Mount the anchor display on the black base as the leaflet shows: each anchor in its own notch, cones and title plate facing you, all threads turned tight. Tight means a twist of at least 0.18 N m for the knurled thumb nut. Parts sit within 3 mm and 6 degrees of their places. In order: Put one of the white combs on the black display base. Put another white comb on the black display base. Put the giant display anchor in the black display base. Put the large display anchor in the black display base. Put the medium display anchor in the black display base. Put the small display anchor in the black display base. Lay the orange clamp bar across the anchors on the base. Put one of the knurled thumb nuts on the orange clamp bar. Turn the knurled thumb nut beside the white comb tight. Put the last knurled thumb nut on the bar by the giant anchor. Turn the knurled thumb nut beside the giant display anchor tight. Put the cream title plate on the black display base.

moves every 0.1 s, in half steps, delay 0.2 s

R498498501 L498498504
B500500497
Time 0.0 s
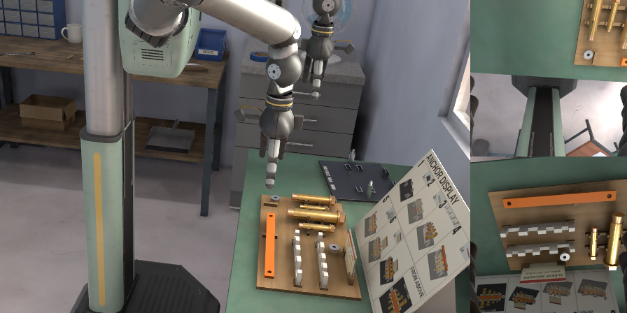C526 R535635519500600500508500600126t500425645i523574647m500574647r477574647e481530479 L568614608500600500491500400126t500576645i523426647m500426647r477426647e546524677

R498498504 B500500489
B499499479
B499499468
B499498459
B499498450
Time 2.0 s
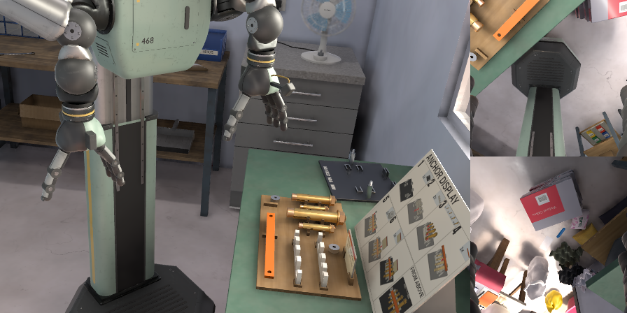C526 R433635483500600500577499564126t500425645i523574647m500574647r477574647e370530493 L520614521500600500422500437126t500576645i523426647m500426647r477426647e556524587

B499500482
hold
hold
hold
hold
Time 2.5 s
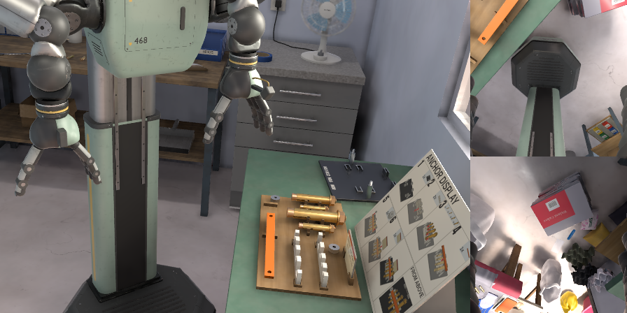C526 R423635484500600500582500558126t500425645i523574647m500574647r477574647e358530500 L512614516500600500418500443126t500576645i523426647m500426647r477426647e552524577

hold
hold
hold
hold
hold
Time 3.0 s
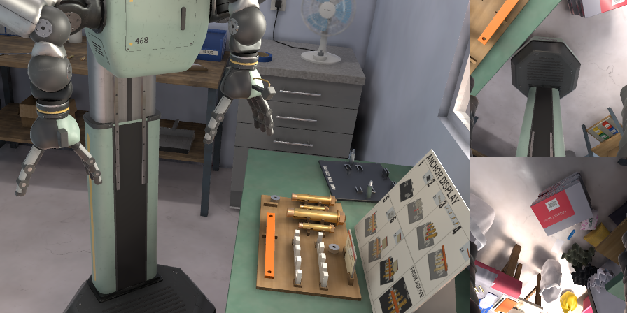C526 R423635484500600500582500558126t500425645i523574647m500574647r477574647e358530500 L512614516500600500418500443126t500576645i523426647m500426647r477426647e552524577

Li500498499r500498499
Li500491496r500491496
Li500483491r500483491
Li500481489r500481489
Li500481487r500481487
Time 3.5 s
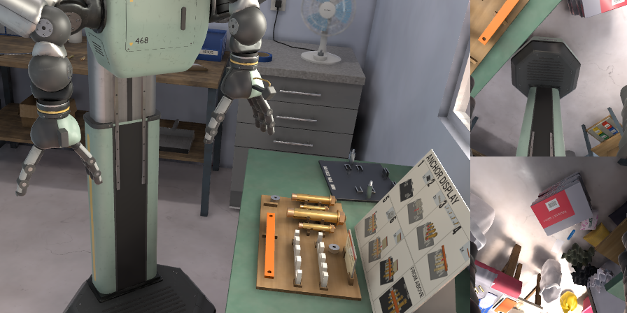C526 R423635484500600500582500558126t500425645i523574647m500574647r477574647e358530500 L512614516500600500418500443126t500576645i523421644m500426647r477421644e552524577

Li500486490r500486490
Li500492494r500492494
Li500496497r500496497
Li500499499r500499499
L502502503500496500500t500496500m500504500
L506506503500492500500t500493500m500507500e497498499
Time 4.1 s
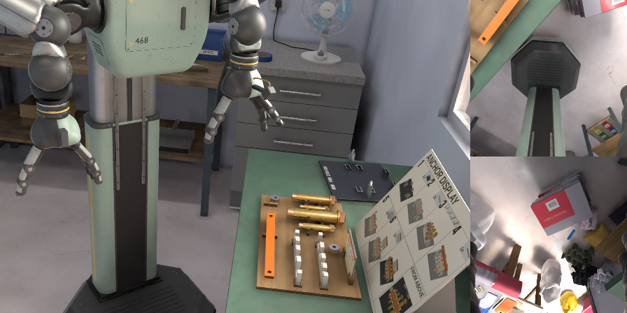C526 R423635484500600500582500558126t500425645i523574647m500574647r477574647e358530500 L512614516500600500418500443126t500576645i523398629m500426647r477398629e552524577

L510510501500484500500t500490500m500510500e496494500
L513514502500478500500t500490500m500510500e499500498
L517520502500472500500t500491500m500510500e505512497
L523526500500466500500t500492500m500510500e509520495
L525530499500460500500t500494500m500511500e509518495
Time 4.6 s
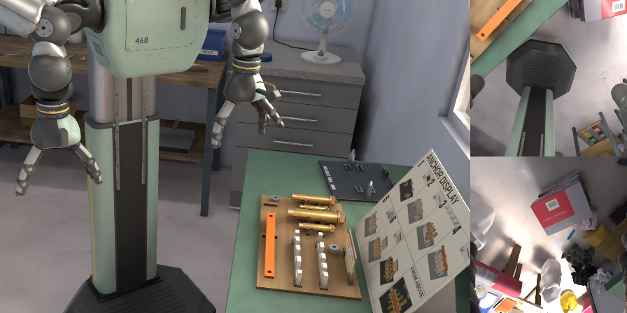C526 R423635484500600500582500558126t500425645i523574647m500574647r477574647e358530500 L515617515500600500427500432108t500564645i523397629m500438647r477397629e552524577

L528534500500456500500t500494500m500511500e504510495
L528534500502454499500t500494499m500511500e504514495
L530534499502454499500t500493499m500511500
L530536499499454498500t500492499m500512500
L530538499499452498500t500491500m500512500
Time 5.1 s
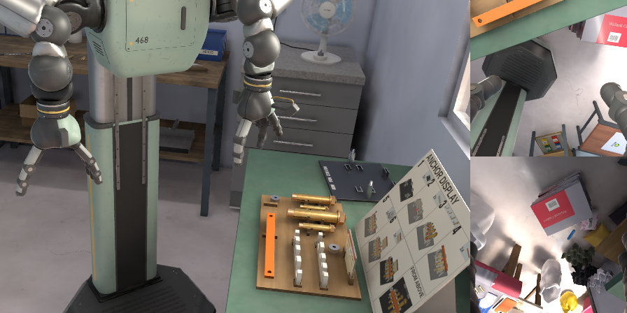C526 R423635484500600500582500558126t500425645i523574647m500574647r477574647e358530500 L522626514500600502460502409083t500555645i523397629m500454647r477397629e555529576

L530536499500452500500t500491500m500512500
L530534499500452500500t500491500m500512500
L530534499502454499500t500491500m500512500
L530536499502454499500t500491500m500506500
L530536499500454500500t500490500m500506500
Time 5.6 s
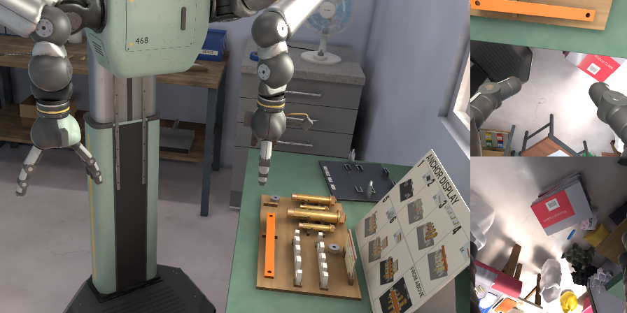C526 R423635484500600500582500558126t500425645i523574647m500574647r477574647e358530500 L529635513500600502500502400057t500545645i523397629m500470647r477397629e559537576

L530536499500452500500t500489500m500504500
L530536499500452500500t500488500
L530536499500452500500t500488500
L528536500500454500500t500497499i500501501m500506498r500501501
L530536499500454500500t500491497i500504504m500516494r500504504
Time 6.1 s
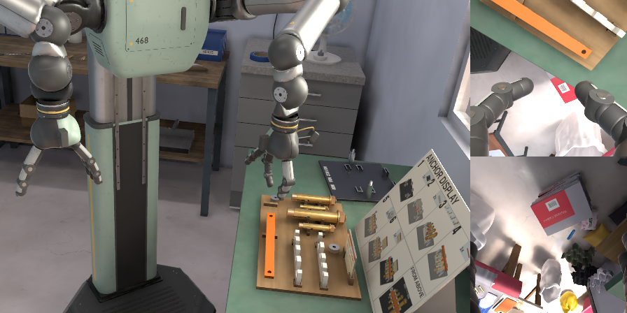C526 R423635484500600500582500558126t500425645i523574647m500574647r477574647e358530500 L537646512498600503544503410034t500531645i523397629m500479647r477397629e562546576

L530534499500454500500t500497500i500499500m500499500r500499500
L530536499498454501500t500498500i500499499m500499501r500499499
L527536498498454501500t500499501m500491503e505530501
L527536498501454502500e501530497
L528536500500454500500i500498498r500498498e504532500
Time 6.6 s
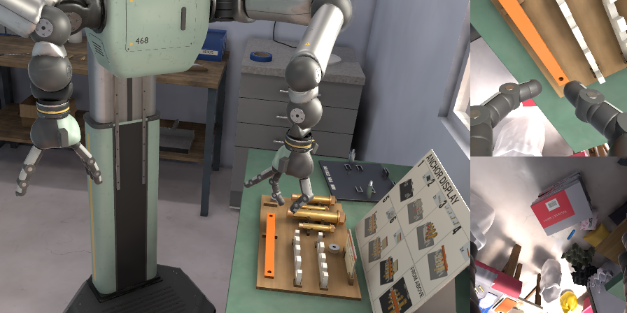C526 R423635484500600500582500558126t500425645i523574647m500574647r477574647e358530500 L545656511497600502579504439021t500523644i523398630m500485645r477398630e565556577

L526538501500456500500
L525536499498462501500
L521534500498468501500
L517530502500474500500
L513526502500482500500
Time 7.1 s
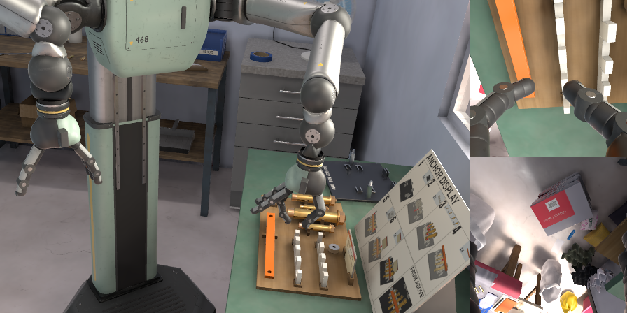C526 R423635484500600500582500558126t500425645i523574647m500574647r477574647e358530500 L553667510495600501597505476024t500522645i523399631m500480647r477399631e566564577

L507520500500488500500
L503516501
L501514502498498501500
L500510504
L500506504
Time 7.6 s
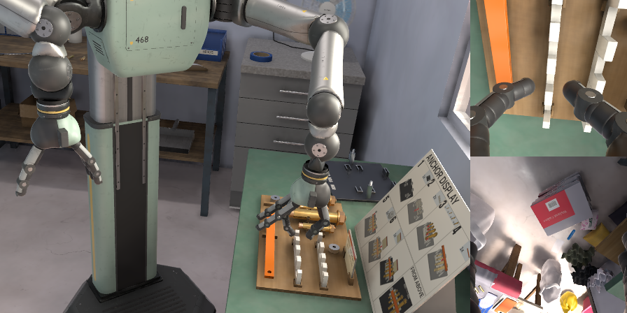C526 R423635484500600500582500558126t500425645i523574647m500574647r477574647e358530500 L556674510494600500600506492024t500522645i523399631m500480647r477399631e566570577

hold
hold
hold
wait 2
L501496506
hold
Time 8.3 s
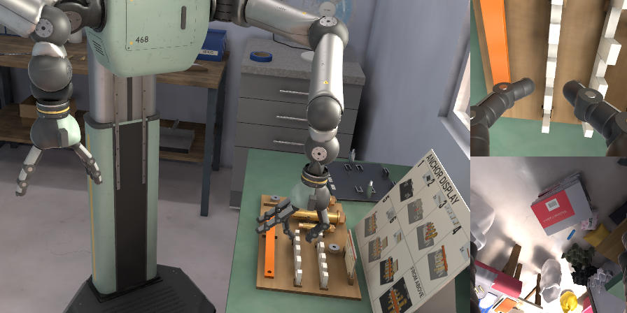C526 R423635484500600500582500558126t500425645i523574647m500574647r477574647e358530500 L556676510494600499600506492024t500522645i523399631m500480647r477399631e566571577

hold
hold
L503510505500498500500
L506524506
L506534506
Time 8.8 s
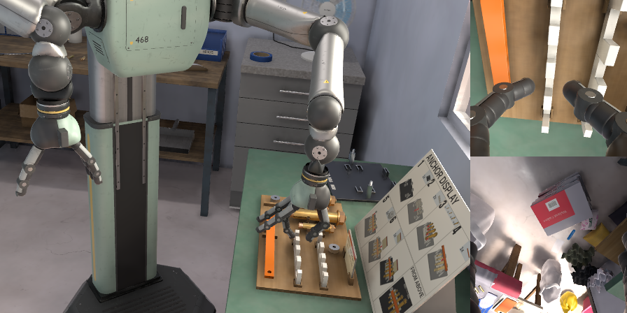C526 R423635484500600500582500558126t500425645i523574647m500574647r477574647e358530500 L556676510494600499600506493024t500522645i523399631m500480647r477399631e566571578

L505536504
L502530503
L502520503501500497500
L499508503
hold
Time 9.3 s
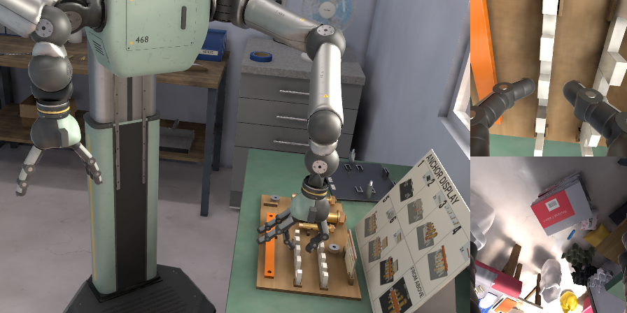C526 R423635484500600500582500558126t500425645i523574647m500574647r477574647e358530500 L557685511494600500600506493024t500522645i523399631m500480647r477399631e565576577

hold
Lt500497500i500498498m500504500r500498498
Lt500496500m500505500
Lt500496500m500505500
Lt500496500m500505500
Lt500496500m500505500
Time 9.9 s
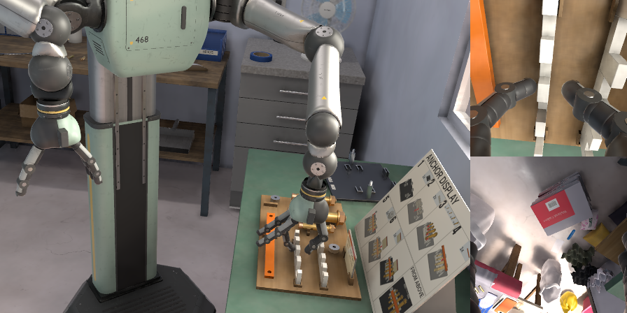C526 R423635484500600500582500558126t500425645i523574647m500574647r477574647e358530500 L557685511495600500600505493020t500520645i523400631m500483647r477400631e564577576

Lt500496500m500505500
Lt500496500m500505500
Lt500496500m500505500
Lt500499500m500502499
Lt500495498i500499499m500510495r500499499
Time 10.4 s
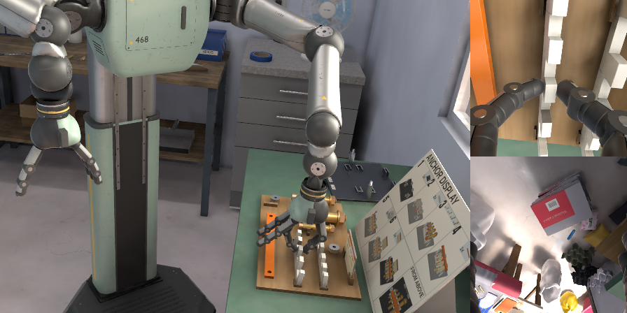C526 R423635484500600500582500558126t500425645i523574647m500574647r477574647e358530500 L557685511495600500600505493008t500515645i523400631m500489647r477400631e564577576

Lt500490495i500502502m500518490r500502502
Lt500486493i500505504m500522488r500505504
L501490502i500507505r500507505
L502474503i500507505r500507505
L505460513i500507505r500507505
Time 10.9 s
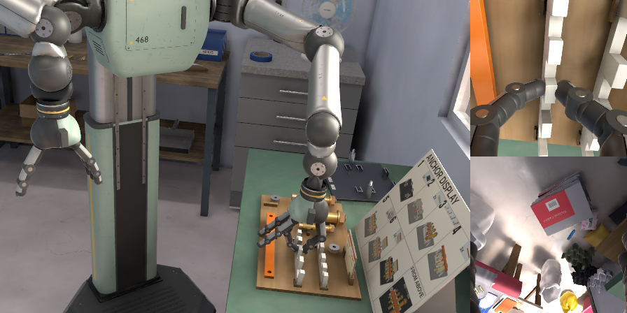C526 R423635484500600500582500558126t500425645i523574647m500574647r477574647e358530500 L557685511495600500600505493004t500513644i523405636m500491646r477405636e564576576

L513456530i500507504r500507504
L525460550499498503500t500488495i500506504r500506504
L535462572e550470563
L544468588500498500500i500505502r500505502e551472577
L545476594i500502501r500502501e546478584
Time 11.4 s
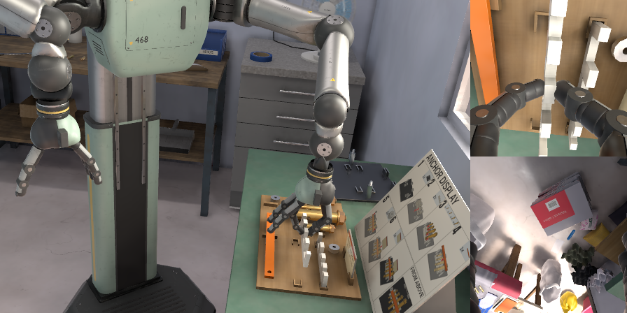C526 R423635484500600500582500558126t500425645i523574647m500574647r477574647e358530500 L561675519494600500600506494004t500513644i523414641m500491646r477414641e571571584

L545482594500498500500i500502501r500502501e541480583
L545486594i500504502r500504502
L545488594501498502500i500503501r500503501
L544494597
L543496595502498499500i500502501r500502501
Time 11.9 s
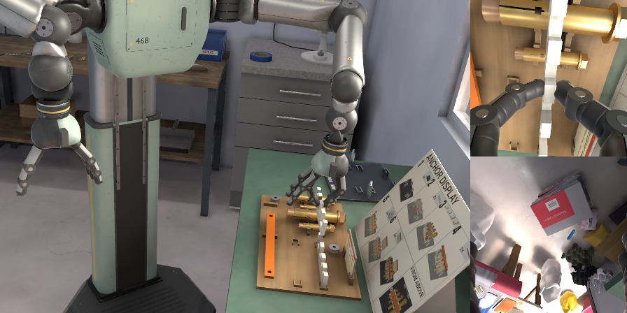C526 R423635484500600500582500558126t500425645i523574647m500574647r477574647e358530500 L575670547495600499600505496004t500513644i523420644m500491646r477420644e585564613

L544496597
L544498597500498500500
L543500595
L543502595e497496583
L544504592500498500500
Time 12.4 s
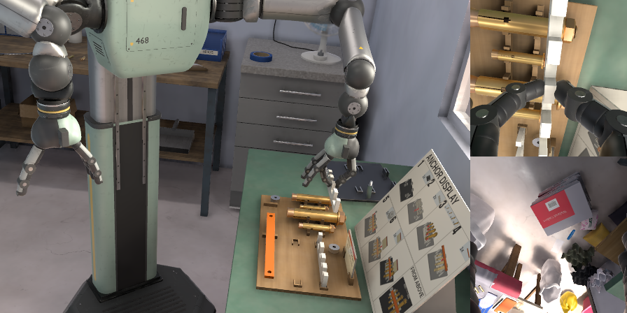C526 R423635484500600500582500558126t500425645i523574647m500574647r477574647e358530500 L586669570495600499600505498004t500513644i523421645m500491646r477421645e587564634

L545506594
L542508593
L543510595
L543512595502498499500
L544514592
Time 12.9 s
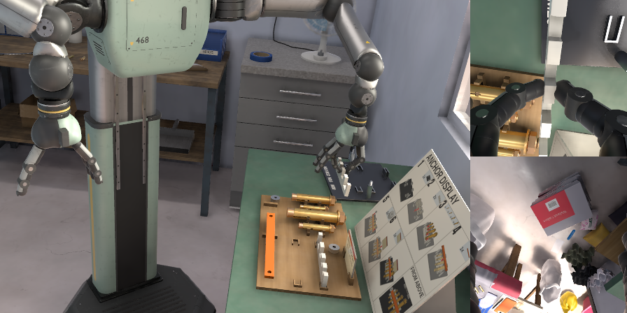C526 R423635484500600500582500558126t500425645i523574647m500574647r477574647e358530500 L598671596495600499600505498004t500513644i523421645m500491646r477421645e584565658

L545516590500496500500
L545520585500494500500
L541522571502494499500
L532524551502496499500
L518524527499496498500
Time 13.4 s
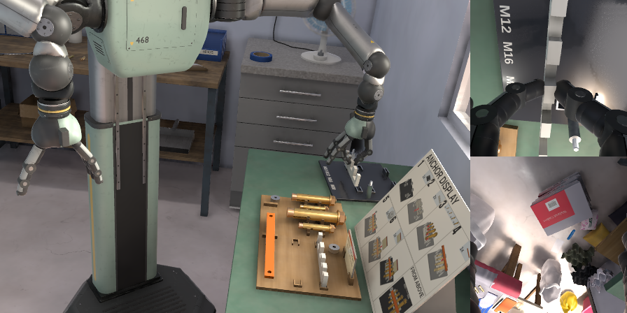C526 R423635484500600500582500558126t500425645i523574647m500574647r477574647e358530500 L611677621495600500600505502004t500513644i523422645m500491646r477421645e578567673

L504518511
L500506504
L498498501
hold
hold
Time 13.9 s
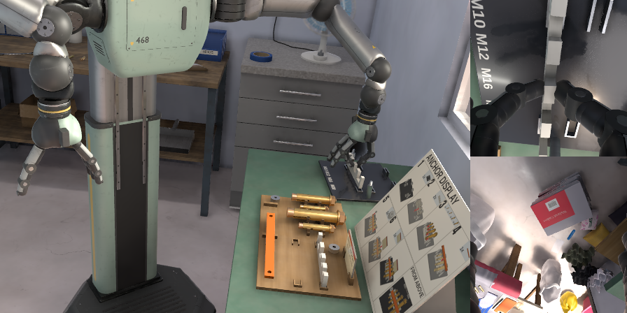C526 R423635484500600500582500558126t500425645i523574647m500574647r477574647e359530500 L615682627495600500600505504004t500513644i523422645m500491646r477422645e577568674

hold
L497498499
L496498498
hold
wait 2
L497498499500500496500
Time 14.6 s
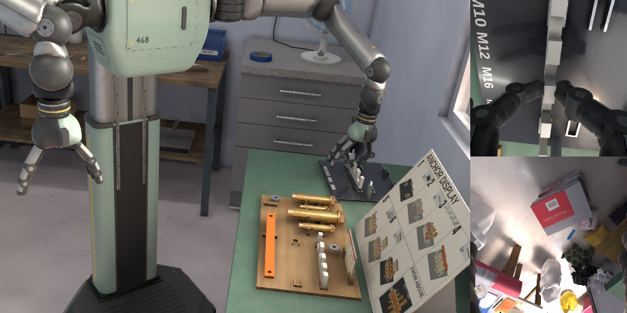C526 R423635484500600500582500558126t500425645i523574647m500574647r477574647e359530500 L614682626495600500600505504004t500513644i523422645m500491646r477422645e577568674

L497500499499500491500
L497500502501500490500
L497500502501500490500
L498502501
L498504501
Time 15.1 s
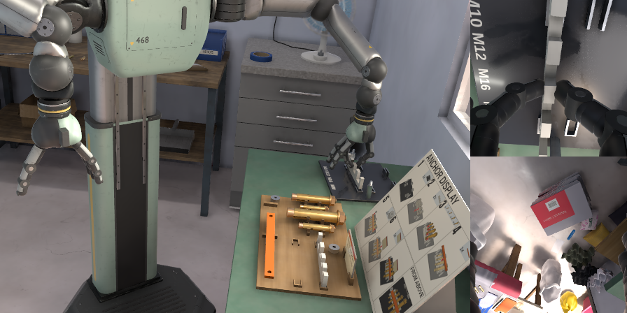C526 R423635484500600500582500558126t500425645i523574647m500574647r477574647e359530500 L614682626501600500600499504004t500513644i523422645m500491646r477421645e576568675

hold
hold
hold
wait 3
L497502499500502500500
L498504501
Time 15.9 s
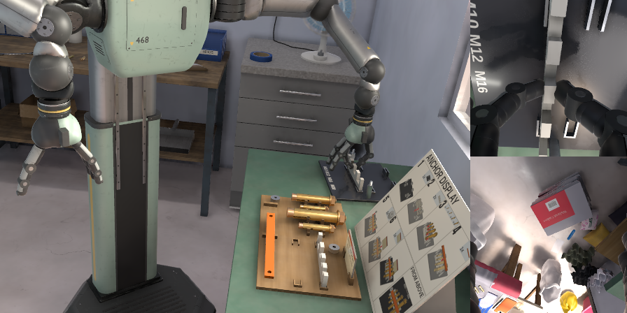C526 R423635484500600500582500558126t500425645i523574647m500574647r477574647e359530500 L614683626503600500600497504004t500513644i523422645m500491646r477421645e576568676

L498506501
L498508501
L498510501
L498506501
hold
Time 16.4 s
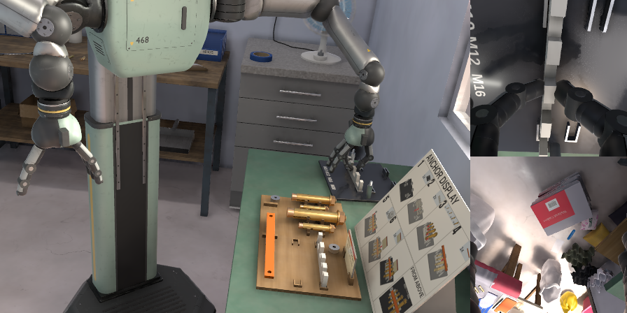C526 R423635484500600500582500558126t500425645i523574647m500574647r477574647e359530500 L614685626502600500600498503004t500513644i523422645m500491646r477421645e577568674

L498498501
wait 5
Lt500494498m500511496
Lt500501500m500501500
Lm500499500
hold
Lt500501499m500500499
L497498499t500501500m500499500
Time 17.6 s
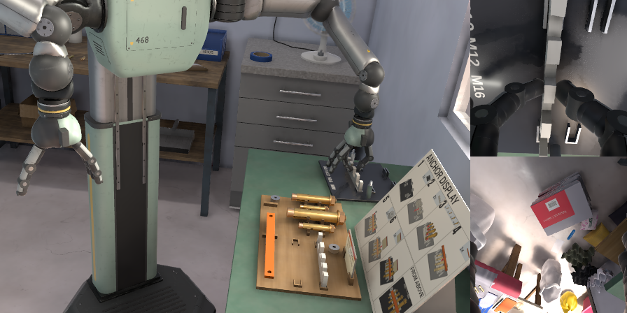C526 R423635484500600500582500558126t500425645i523574647m500574647r477574647e359530500 L614685626502600500600498503008t500514644i523422645m500489647r477421645e577568674

L497494499t500505500i500498499m500495500r500498499
L498490501t500509501i500487493m500491500r500488493
L498478501t500507501i500483490r500483490
L497468499i500483489m500495500r500482488
L496464493t500501500i500488491r500487491
L491466480i500493494r500492494
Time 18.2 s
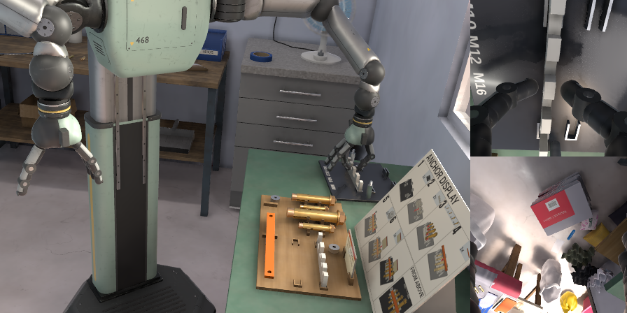C526 R423635484500600500582500558126t500425645i523574647m500574647r477574647e359530500 L614683626502600500600498503021t500521644i523411640m500482646r477412640e576568675

L480474454i500495496r500495496
L471482426501502502500
L466486409i500496496
L463490404499502503500
L464494401499502503500i500497497
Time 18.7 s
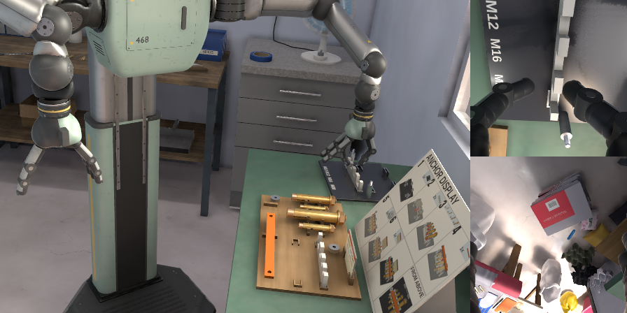C526 R423635485500600500582500558126t500425645i523574647m500574647r477574647e359530500 L611676616502600500600498503024t500522645i523400632m500480646r477398630e578567672

L462496402501502502500i500497498e526496413
L461494400501504502500e521492409
L462494402
L463494404498502501500
L462494402498502501500
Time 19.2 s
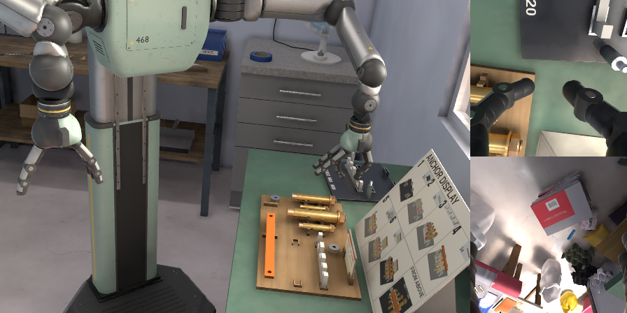C526 R423635484500600500582500558126t500425645i523574647m500574647r477574647e359530500 L601674588500600500600500500024t500522645i523399630m500480646r477398630e585566651

L463496404499502503500
L464496401499504503500
L464496401
L462494402500502500500e481498400
L463494404500502500500
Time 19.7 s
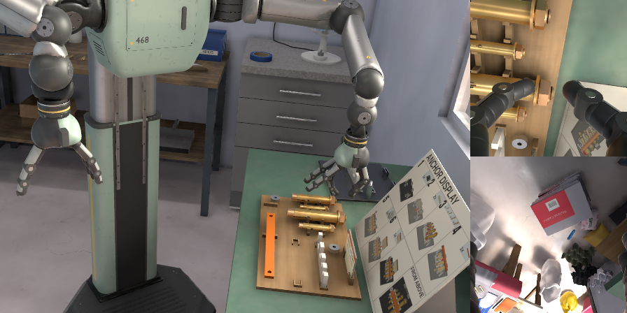C526 R423635484500600500582500558126t500425645i523574647m500574647r477574647e358530500 L590673557498600500600502498024t500522645i523398629m500480646r477398630e586568621

L464494401498502501500
L463498404498504501500
L464496401498504501500
L465498400
L466500402499502503500
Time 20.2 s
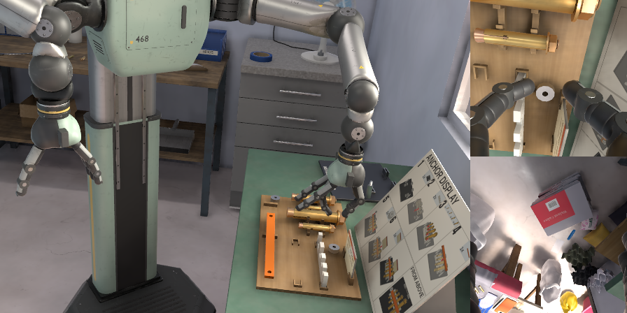C526 R423635484500600500582500558126t500425645i523574647m500574647r477574647e359529499 L581673532497600500600503496024t500522645i523398629m500480646r477398630e580569599

L470506416
L476512431498502501500
L486518455
L494518482
L499512498
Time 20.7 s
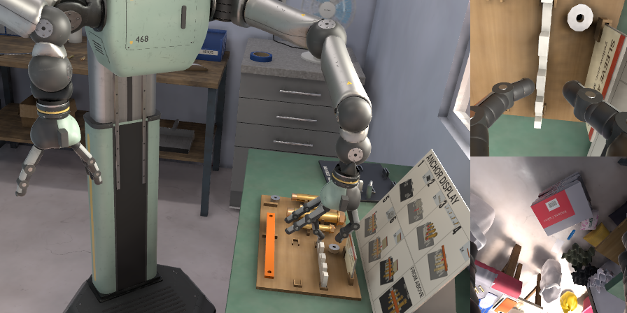C526 R423635484500600500582500558126t500425645i523574647m500574647r477574647e358529499 L573674507495600500600505494024t500522645i523398629m500480646r477398630e563573574

hold
hold
hold
hold
hold
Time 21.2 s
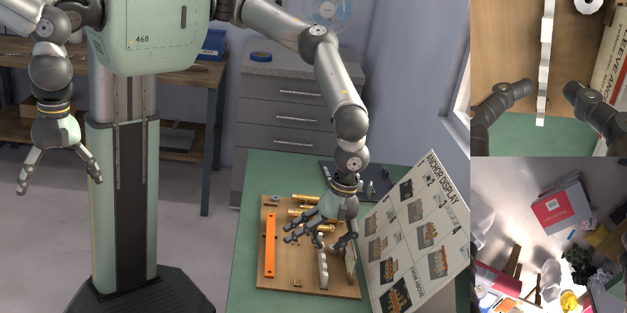C526 R423635484500600500582500558126t500425645i523574647m500574647r477574647e358529499 L572677504495600500600505493024t500522645i523398629m500480646r477398630e559576571

L501498506
hold
L501498506
hold
hold
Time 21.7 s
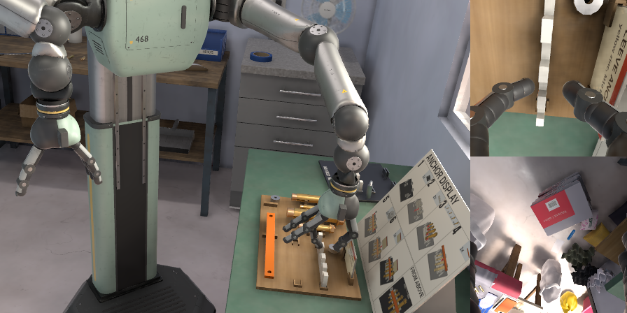C526 R423635484500600500582500558126t500425645i523574647m500574647r477574647e358529499 L572677504495600500600505493024t500522645i523398629m500480646r477398630e559575571

hold
L496510505
L493522504
L493530504
L495532503
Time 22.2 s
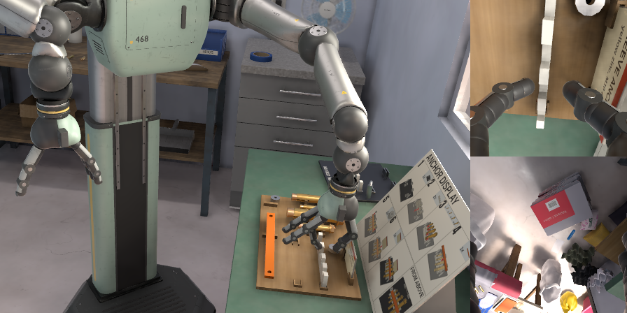C526 R423635484500600500582500558126t500425645i523574647m500574647r477574647e358529499 L571679504495600500600505493024t500522645i523398629m500480646r477398630e559576571

L497526502
L498518504
L500506504
hold
hold
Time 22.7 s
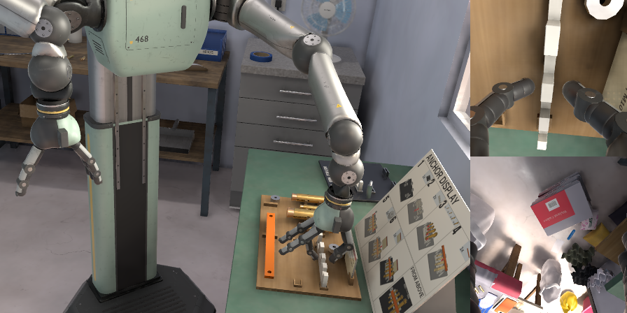C526 R423635484500600500582500558126t500425645i523574647m500574647r477574647e358529499 L570686504495600500600505493024t500522645i523398629m500480646r477398630e556581570

L500500504501500502500
Lt500499500m500501500
Lt500496500m500504500
hold
Lt500496500m500504500
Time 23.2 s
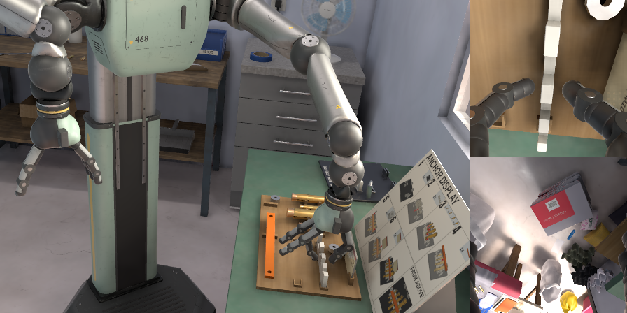C526 R423635484500600500582500558126t500425645i523574647m500574647r477574647e358529499 L570686504495600500600505493023t500521644i523398629m500480646r477398630e555581569

Lt500496500m500504500
Lt500496500m500504500
Lt500496500m500504500
Lt500496500m500505500
Lt500496500m500505500
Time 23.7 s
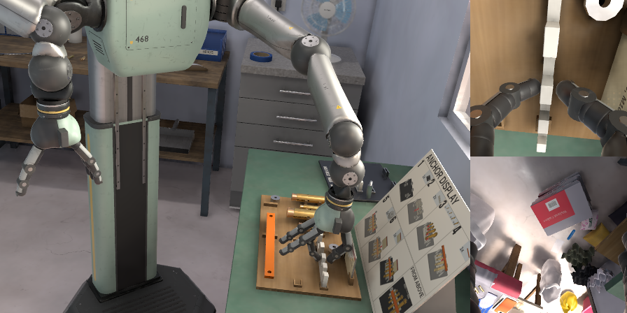C526 R423635484500600500582500558126t500425645i523574647m500574647r477574647e358529499 L571686504495600500600505493012t500516644i523398629m500486646r477398630e555582569

Lt500496500m500500501
Lt500496499i500501501m500507497
L500498504t500492496i500506505m500516492r500503503
L500496504t500488494m500523488r500507506
L500482504i500506505r500508506
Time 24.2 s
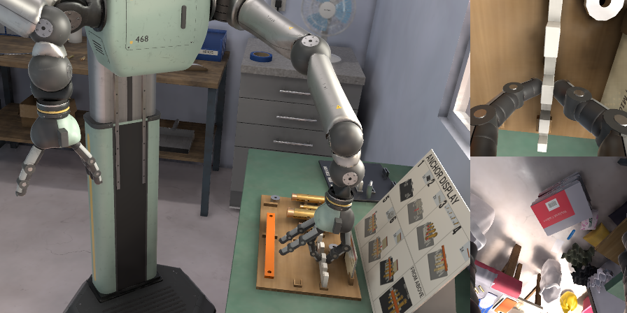C526 R423635484500600500582500558126t500425645i523574647m500574647r477574647e358529499 L571686504495600500600505493005t500512645i523399630m500489647r477398630e555582569

L500466507t500487494i500506505m500522489r500507506
L500458523500490500500i500506505r500506505
L497456543500478500500i500507505r500507504
L497460571500464500500e574474575
L498464589500454500500r500502501e575482593
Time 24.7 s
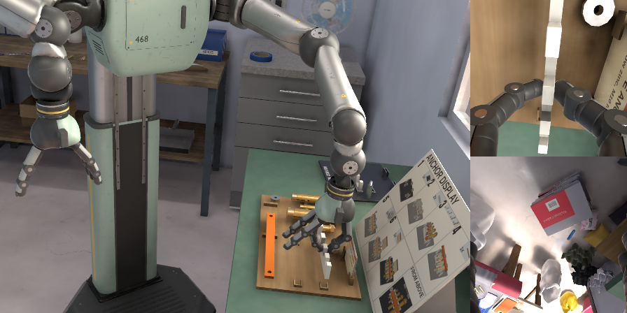C526 R423635484500600500582500558126t500425645i523574647m500574647r477574647e358529499 L571679507495600500600505499004t500512644i523407637m500490646r477407637e560578573

L501472601500446500500i500503502e566492603
L504478604500444500500e555496602
L507486604501442502500
L515488602501440502500
L526488601501436502500
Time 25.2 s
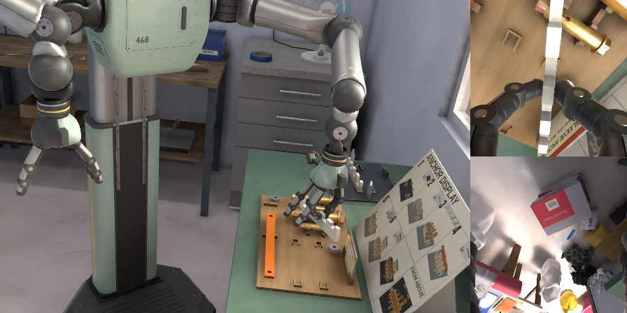C526 R423635484500600500582500558126t500425645i523574647m500574647r477574647e358530500 L571672532497600497589504544004t500512644i523413641m500490646r477416643e580573600

L535490600501432502500
L542490596501430502500
L544490592503430501500
L548492590502430499500e502486587
L549494589500432500500
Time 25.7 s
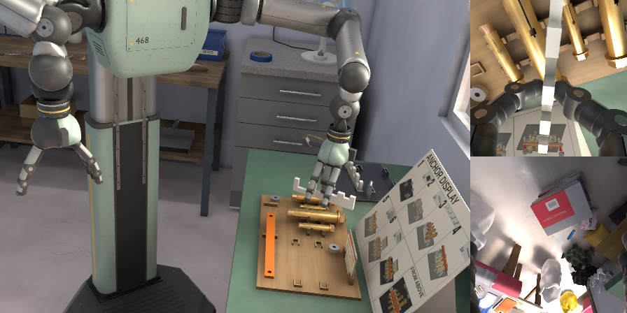C526 R423635484500600500582500558126t500425645i523574647m500574647r477574647e358530500 L580669559498600496545505589004t500512644i523413642m500490646r477416643e586573629

L550494591501430502500
L550496591501430502500
L553498587502432499500
L554500586502432499500
L554500586500432500500
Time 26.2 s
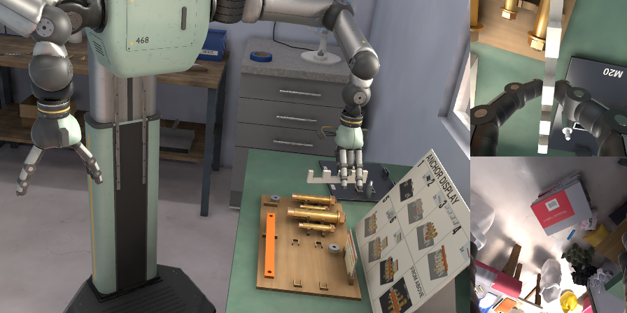C526 R423635484500600500582500558126t500425645i523574647m500574647r477574647e358530500 L594668584501600496479504598004t500512644i523413642m500490646r477416643e584571653

L552500586500434500500
L552498590502434499500
L551498588502436499500
L550500587500434500500
L550504582500434500500
